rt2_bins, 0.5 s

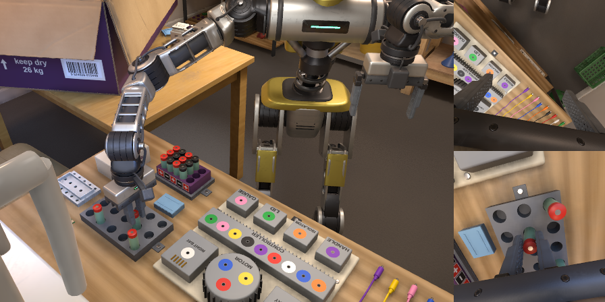R 502 -438 68, 0 0 -100, 82 -57 0, 20. L 391 99 322, 0 0 -100, 0 100 0, 110. Base. Camera 1165 -178 797, -79 -5 -62, -8 100 1

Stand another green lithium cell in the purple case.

0 127 129 163 128 128 128 223 128 128 128 128 128 128 0 128 128 128
